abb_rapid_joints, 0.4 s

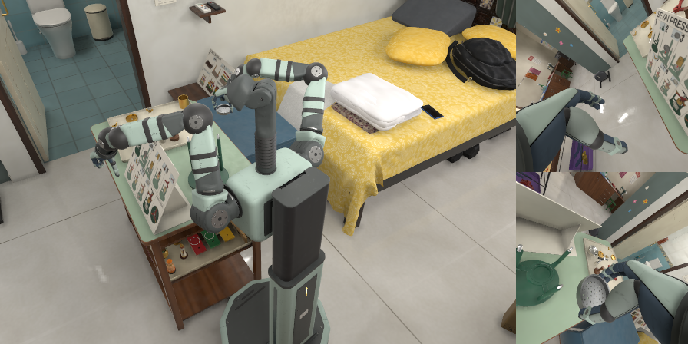R joints 150 40 53 102 52 -22 -48, 519 -175 1118, 1 1 -100, 90 44 1, 58, tips 14 3 105, 20 73 105, 6 74 105, -9 37 47. L joints 163 -16 -55 111 -47 -25 6, 453 367 1145, 0 0 -100, -97 -25 0, 72, tips 12 3 105, 20 -82 106, 5 -82 105, -8 -34 55. Torso joints 688. Base. Camera -650 633 2032, 57 -48 -67, -66 -75 -2
T_ROB_R: MoveAbsJ [149.6,40.4,53.1,102.4,51.9,-21.7,-47.9], vmax, fine, tool0;
T_ROB_R: g_MoveTo 57.8;
T_ROB_R: Set_thumb [13.5,3.4,104.6];
T_ROB_R: Set_index [19.6,73.2,105.2];
T_ROB_R: Set_middle [5.6,74.3,105.3];
T_ROB_R: Set_ring [-8.6,36.5,47.1];
T_ROB_L: MoveAbsJ [163.2,-16.0,-55.3,110.6,-46.8,-25.0,6.3], vmax, fine, tool0;
T_ROB_L: g_MoveTo 72.0;
T_ROB_L: Set_thumb [12.5,2.8,104.6];
T_ROB_L: Set_index [19.8,-81.7,105.7];
T_ROB_L: Set_middle [5.0,-81.9,105.4];
T_ROB_L: Set_ring [-8.1,-33.6,55.3];
Set_torso [687.5];
Set_base [0.0,0.0,0.0];

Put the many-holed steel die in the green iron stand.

T_ROB_R: MoveAbsJ [149.6,40.6,53.0,102.4,51.9,-21.7,-48.0], vmax, fine, tool0;
T_ROB_R: g_MoveTo 43.1;
T_ROB_R: Set_thumb [13.5,25.4,102.6];
T_ROB_R: Set_index [18.0,60.6,104.4];
T_ROB_R: Set_middle [6.0,63.8,104.2];
T_ROB_R: Set_ring [-8.6,36.6,47.2];
T_ROB_L: MoveAbsJ [163.3,-16.3,-55.2,110.7,-46.8,-25.0,6.5], vmax, fine, tool0;
T_ROB_L: g_MoveTo 72.3;
T_ROB_L: Set_thumb [11.7,2.9,104.6];
T_ROB_L: Set_index [19.8,-82.4,105.7];
T_ROB_L: Set_middle [5.0,-82.3,105.4];
T_ROB_L: Set_ring [-8.1,-33.6,55.4];
Set_base [-0.4,65.4,9.4];
